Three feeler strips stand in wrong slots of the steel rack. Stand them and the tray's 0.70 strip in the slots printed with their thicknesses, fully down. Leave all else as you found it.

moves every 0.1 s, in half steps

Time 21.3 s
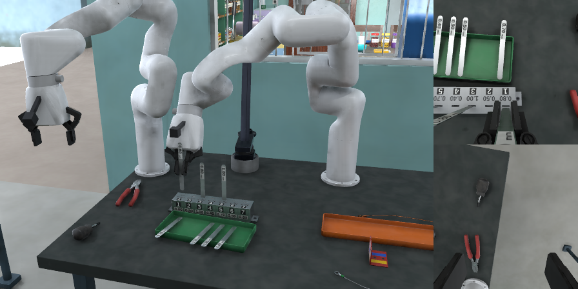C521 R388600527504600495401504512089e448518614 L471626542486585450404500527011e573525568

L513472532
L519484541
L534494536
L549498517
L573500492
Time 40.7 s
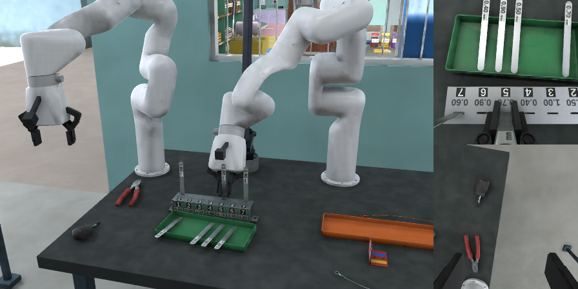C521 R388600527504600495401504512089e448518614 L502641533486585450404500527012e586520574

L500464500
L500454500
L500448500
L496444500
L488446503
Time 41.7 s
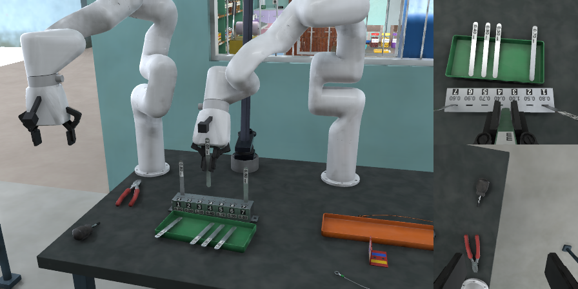C521 R388600527504600495401504512089e448518614 L489623536486585450404500527012e587519583

L476510509
L489510504
L498508499
Le502502490
hold
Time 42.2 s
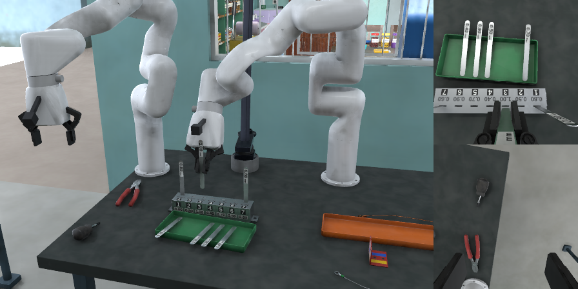C521 R388600527504600495401504512089e448518614 L486625537486585450404500527012e585520576

hold
hold
hold
L500504500
L500508500
L500510500
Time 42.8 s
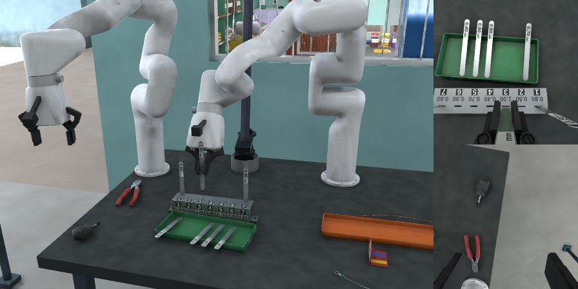C521 R388600527504600495401504512089e448518614 L486626537486585450404500527012e584520575

L500510500
L500510500502500501500
L501510498
L501512498
L500512500501500498500
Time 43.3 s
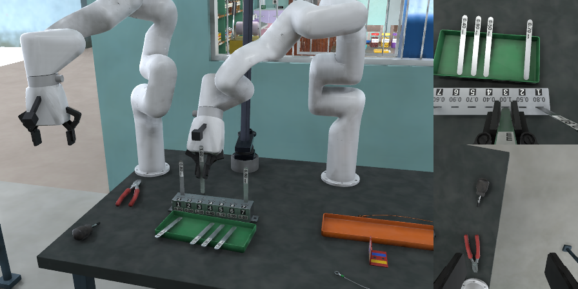C521 R388600527504600495401504512089e448518614 L486629537486586450404500527012e584521573

L499510502
L500508500
L500508500
L500508500
L500506500
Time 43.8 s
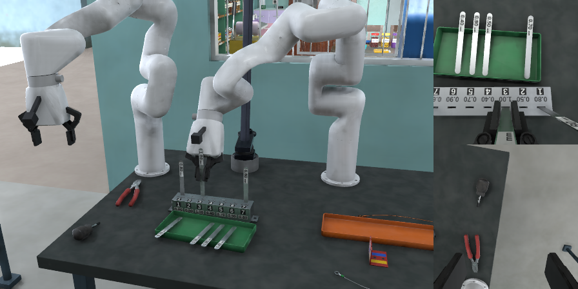C521 R388600527504600495401504512089e448518614 L486631537486586451404500528012e582522570

L501506498
L500508500
L500508500
L500508500
L500508500
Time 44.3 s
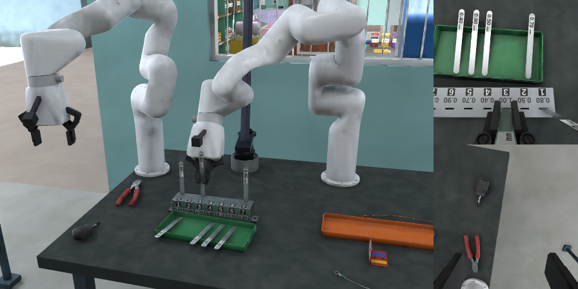C521 R388600527504600495401504512089e448518614 L486633537486586451404500527012e582522569

L500510500
L500510500
L500512500
L500512500
L500512500
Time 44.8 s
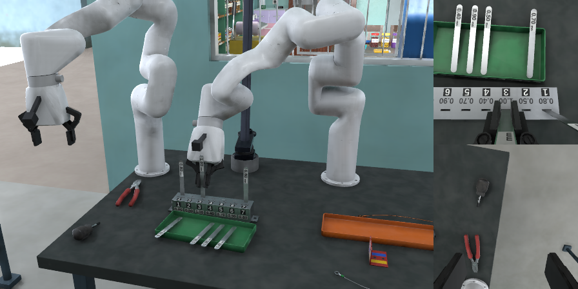C521 R388600527504600495401504512089e448518614 L486636537486586451404500527012e580524566

L499510502
L500510500
L500512500
L500512500
L500512500
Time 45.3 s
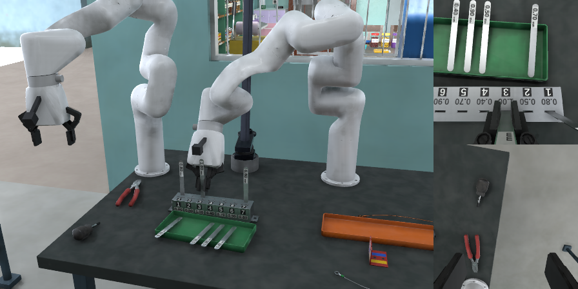C521 R388600527504600495401504512089e448518614 L486639537486586450404500527012e579525564

L500510500
L500512500
L499512502
L500510500
hold
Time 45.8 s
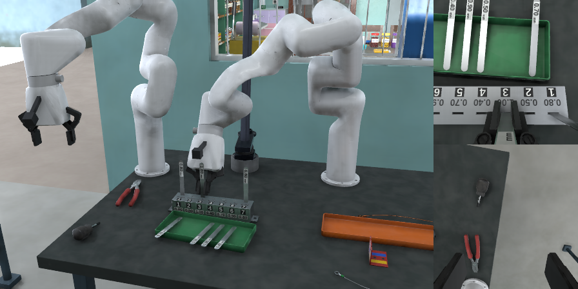C521 R388600527504600495401504512089e448518614 L486642537486586450404500528012e577526562

hold
R510504498502500501460 L500502500500500500510
R522512494504502500460 L502500501
R545524487507504499460 L503492508
R562534483510506498500 L506480518
R580542476514506497460 L507460535
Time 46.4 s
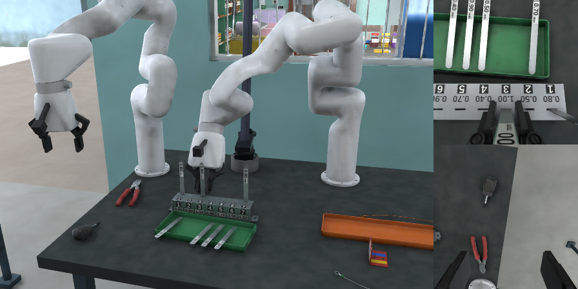C521 R397604524505600500401505515077e447518614 L487640539486586450404500527022e578525564

R587546474516508498460 L513444545502500501538
R592548474516508498460 L509422534
R592548472516508498460 L507408514
R592548474516508498467 L504400502501500498500
R592546472514508497500 L508402497
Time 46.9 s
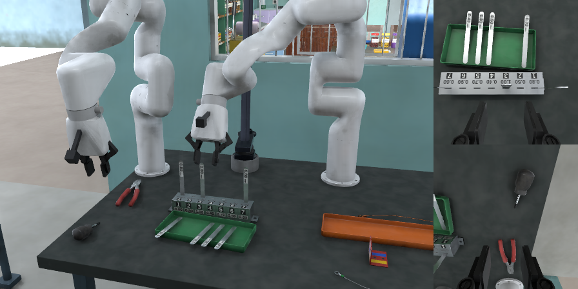C521 R420617517507599514403504523032e439518606 L489619546486586451404500528049e589518591

R592548474514508497500 L523418486
R590548473516508498500 L543438477
R592548472516508498500 L570464463
R590548473514508497500 L588480453
R587546474515508496500e456540420 L602490446
